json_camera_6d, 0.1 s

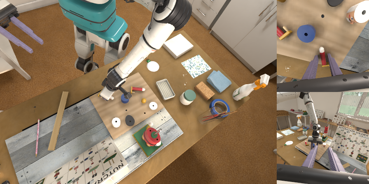R -387 -175 551, 75 61 25, -49 77 -42, 40. L -172 15 818, -34 28 90, -47 78 -42, 36. Base. Camera 801, 11 -42 -90
{"right": {"position": [-0.387, -0.175, 0.551], "rotation": [0.448, -0.188, -0.874, -0.487, 0.768, -0.415], "gripper": 0.040}, "left": {"position": [-0.172, 0.015, 0.818], "rotation": [0.815, 0.565, 0.129, -0.471, 0.775, -0.421], "gripper": 0.036}, "base": [0.000, 0.000, 0.000]}

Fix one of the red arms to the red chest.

{"right": {"position": [-0.387, -0.176, 0.551], "rotation": [0.448, -0.189, -0.874, -0.487, 0.768, -0.416], "gripper": 0.040}, "left": {"position": [-0.172, 0.015, 0.819], "rotation": [0.814, 0.566, 0.128, -0.471, 0.773, -0.425], "gripper": 0.000}, "base": [0.000, 0.000, 0.000]}
